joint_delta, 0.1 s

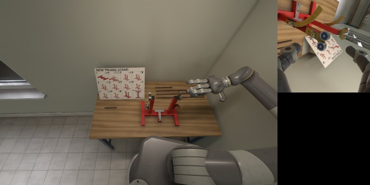R joints 80 81 81 99 -56 98 -139, 490 -70 341, -20 80 -56, -34 48 81, 99, tips 0 -62 176, 30 121 160, 0 60 178, -30 123 159. Torso joints 972. Base. Camera 8 172 979, 54 12 -83, 22 -98 0

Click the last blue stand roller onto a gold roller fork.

R527467502496485520475502t500499499i500504496m500501500r500502498 B500500500
